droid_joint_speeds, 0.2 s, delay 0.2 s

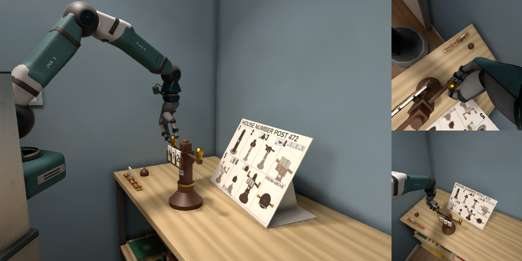R joints 39 31 91 58 -86, 434 -347 1040, -42 -44 -80, 54 59 -60, 18, tips 13 28 124, 24 61 125, 6 61 125. Torso joints 679. Base. Camera -612 -610 1278, 97 16 -19, 17 -99 0

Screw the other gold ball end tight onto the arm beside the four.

[0.15, 0.12, -0.19, 0.10, 1.94, 0.97, 0.000, 0.000, 0.000, 0.000, 0.000, 0.000, 0.000, 0.000, 0.000, 0.000, 0.000, 0.000, 0.00]
